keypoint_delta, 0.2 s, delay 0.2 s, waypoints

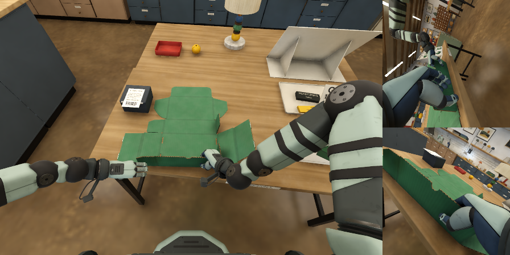R 41 633 286, -36 93 5, -15 -11 98, 0, tips 16 40 100, 16 48 104, 4 47 103, -10 46 102. L -186 623 248, 30 89 34, -95 30 5, 26, tips 13 -20 104, 17 -59 105, 3 -59 105, -11 -59 102. Base. Head 0 54. Camera 664, 0 81 58, 100 0 0

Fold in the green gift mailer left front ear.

R499513502502501496502502496t501523486i501482492m500494498r500500500 L485520555506503491514497489t500500500i500499500m500499500
